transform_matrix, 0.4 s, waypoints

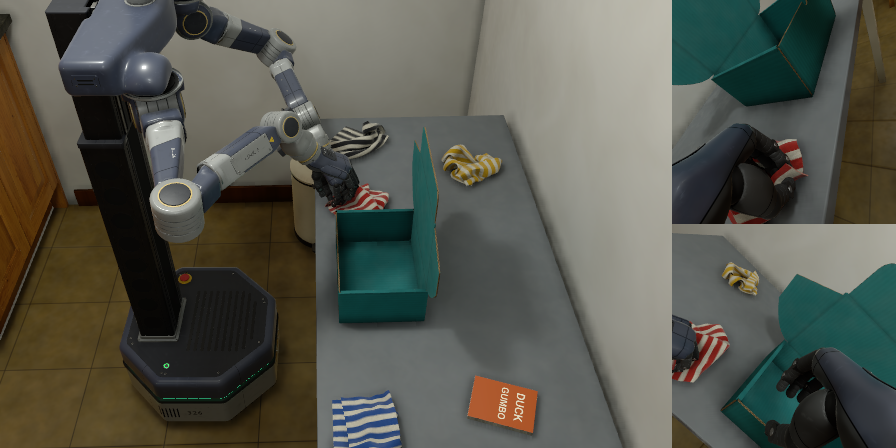R 453 -216 1002, 0 0 -100, 98 20 0, 35, tips 15 22 124, 21 71 125, 4 71 125, -13 72 122, -27 74 110. L 449 -39 814, 2 -3 -100, -69 73 -4, 0, tips 16 -43 121, 21 -58 124, 4 -59 124, -13 -57 122, -28 -58 109. Base. Camera 464 -1420 2044, 0 72 -69, 100 0 0
right matrix: -0.196 0.981 -0.003 0.453 0.981 0.196 0.003 -0.216 0.004 -0.002 -1.000 1.002; gripper: 0.035; thumb: 0.015 0.022 0.124; index: 0.021 0.071 0.125; middle: 0.004 0.071 0.125; ring: -0.013 0.072 0.122; little: -0.027 0.074 0.110
left matrix: -0.727 -0.686 0.024 0.449 -0.687 0.726 -0.029 -0.039 0.002 -0.038 -0.999 0.814; gripper: 0.000; thumb: 0.016 -0.043 0.121; index: 0.021 -0.058 0.124; middle: 0.004 -0.059 0.124; ring: -0.013 -0.057 0.122; little: -0.028 -0.058 0.109
base: 0.000 0.000 0.000

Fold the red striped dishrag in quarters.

right matrix: -0.196 0.981 -0.002 0.453 0.981 0.196 0.003 -0.216 0.003 -0.002 -1.000 1.003; gripper: 0.034; middle: 0.004 0.072 0.125
left matrix: -0.722 -0.692 0.019 0.451 -0.692 0.721 -0.029 -0.040 0.007 -0.034 -0.999 0.828; thumb: 0.016 -0.048 0.120; index: 0.020 -0.053 0.123; middle: 0.004 -0.056 0.123; ring: -0.013 -0.056 0.122; little: -0.028 -0.057 0.109
